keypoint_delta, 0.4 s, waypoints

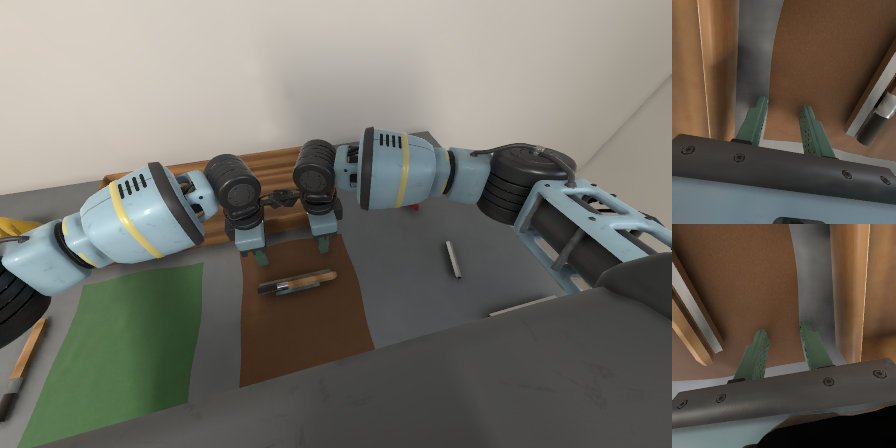R -34 482 335, -1 100 -1, -24 1 97, 38. L -167 486 305, 0 100 0, 24 0 -97, 38. Base. Head -14 52. Camera 499, 0 78 62, 100 0 0

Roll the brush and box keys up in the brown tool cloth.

R500505500 L500502500500500500500500500 B500500500
